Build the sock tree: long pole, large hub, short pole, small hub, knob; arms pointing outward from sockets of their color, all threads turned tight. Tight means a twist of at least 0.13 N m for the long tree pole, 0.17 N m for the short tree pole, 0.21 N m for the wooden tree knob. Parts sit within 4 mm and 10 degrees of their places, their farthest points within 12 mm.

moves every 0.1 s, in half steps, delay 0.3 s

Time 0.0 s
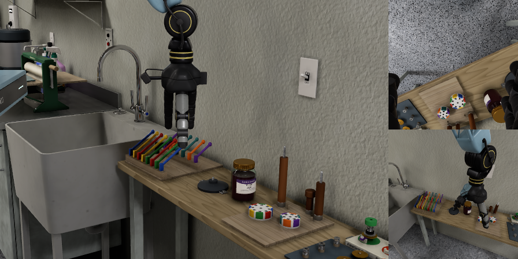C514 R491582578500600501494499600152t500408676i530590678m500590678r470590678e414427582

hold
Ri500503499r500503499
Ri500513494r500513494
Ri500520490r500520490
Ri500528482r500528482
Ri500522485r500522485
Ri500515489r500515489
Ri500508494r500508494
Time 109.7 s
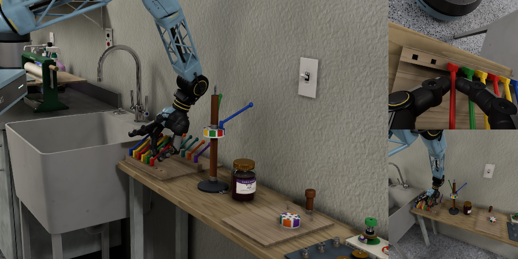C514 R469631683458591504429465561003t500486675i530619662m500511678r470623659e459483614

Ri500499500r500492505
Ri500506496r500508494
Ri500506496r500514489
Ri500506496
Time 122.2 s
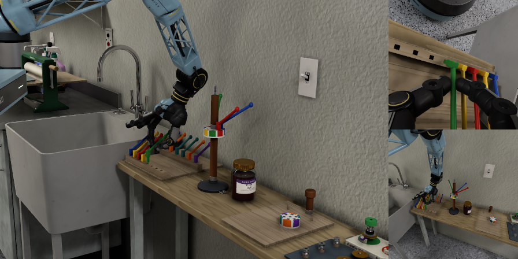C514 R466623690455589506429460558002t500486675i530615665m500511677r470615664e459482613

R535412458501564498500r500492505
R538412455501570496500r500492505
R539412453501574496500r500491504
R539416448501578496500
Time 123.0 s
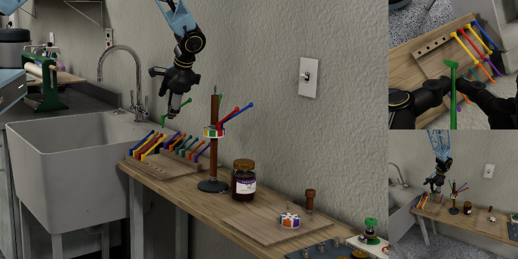C514 R481589673481590539500461592002t500486675i530602674m500511677r470596675e439448589

R547444432497580497500
R550458425497578497500
R553472422497574497500
R555496422495568496500
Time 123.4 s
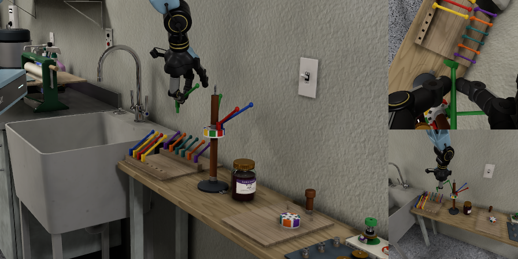C514 R491574660509591541553461575002t500486675i530602674m500511677r470595676e421431586

R554518429494562498500
R548540445496554499500
R540552462496544499500
R525550479494530498500
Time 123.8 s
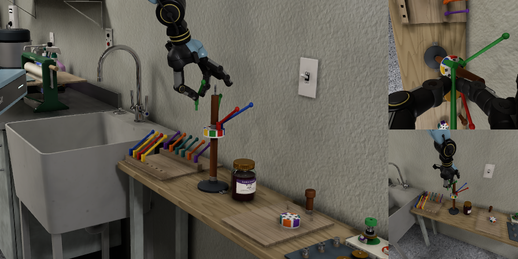C514 R503570642530591529584461538002t500487675i530602674m500511677r470595676e410423593

R515538495496518499500
R506520502
R502508501
R500502500
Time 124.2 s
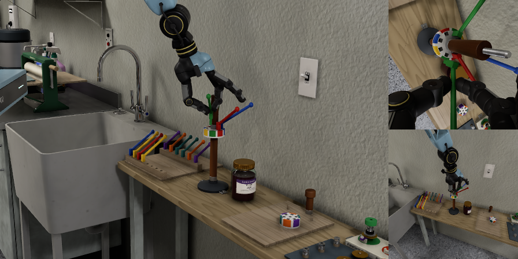C514 R511579635537591517591461512002t500487675i530602674m500511677r470595676e415426604

R499502502498500499500
hold
R500500500
hold
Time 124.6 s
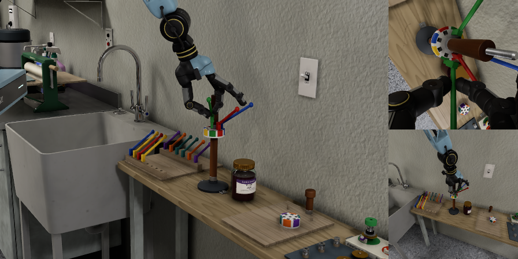C514 R511581635537591516591461511002t500487675i530602674m500511677r470595676e416428607

R502502507500502500500
R501506515500504500500
R501508515501504498500
R501510509
R501510503
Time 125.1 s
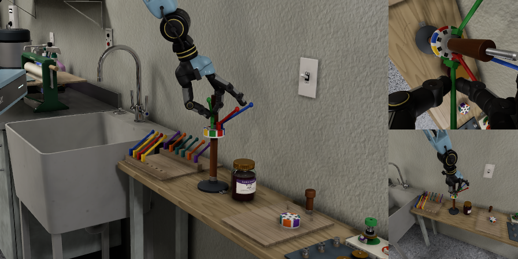C514 R512582635538591515591461510002t500487675i530602674m500511677r470595676e416428608

R500512500
R500514500
R500514500
R500510500
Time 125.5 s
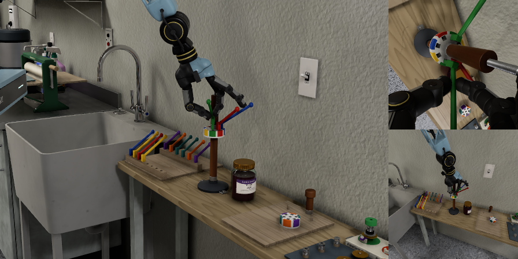C514 R512584638539591515591460508002t500487675i530602674m500511677r470595676e417429611

hold
hold
hold
R499510504497500501500t500521490m500466481
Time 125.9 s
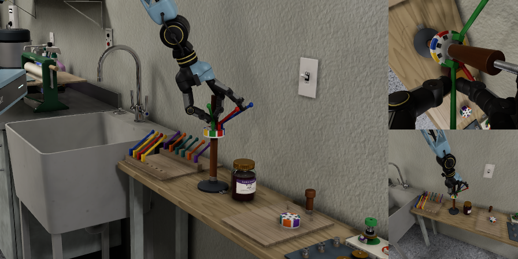C514 R512586637539591515591460508002t500487675i530602674m500511677r470595676e419430610

R500516506494502500500t500524487m500462477
R499520508494502500500
R498520506t500524487m500461476
R499518502
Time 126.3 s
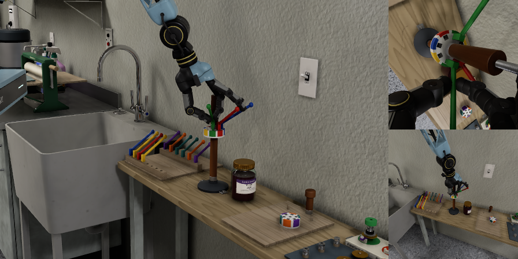C514 R512586637539591515591460508001t500487675i530602674m500511677r470595676e419430611

hold
R499508504
hold
hold
